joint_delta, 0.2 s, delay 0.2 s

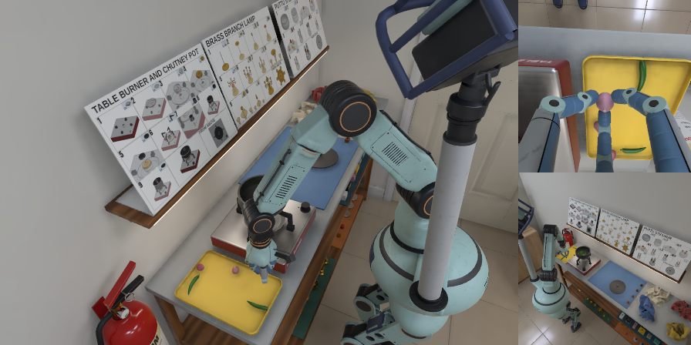R joints -38 30 111 -8 34 -17, 351 287 903, 0 0 -100, 46 89 0, 20, tips 0 -17 146, 16 9 146, -16 9 146. Torso joints 292. Base. Camera 23 810 1791, 40 -67 -62, -88 -47 -7

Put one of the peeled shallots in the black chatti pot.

R537392486511629392485t500510496i487492493m513493494
